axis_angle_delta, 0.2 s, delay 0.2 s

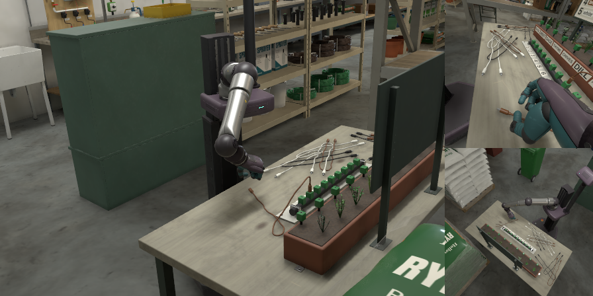R 539 -180 85, -42 6 -91, 15 99 0, 6, tips 18 32 106, 18 62 108, 6 43 74, -10 41 66, -21 39 60. Base. Camera 1933 -892 845, -85 37 -38, 42 91 -6

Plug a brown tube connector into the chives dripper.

position: -2.3 1.4 -5.5; rotation: 0.70 -0.13 0.71 0.7; thumb: 0.0 0.0 0.0; middle: 0.0 0.0 0.0; ring: 0.0 0.0 0.0; little: 0.0 0.0 0.0
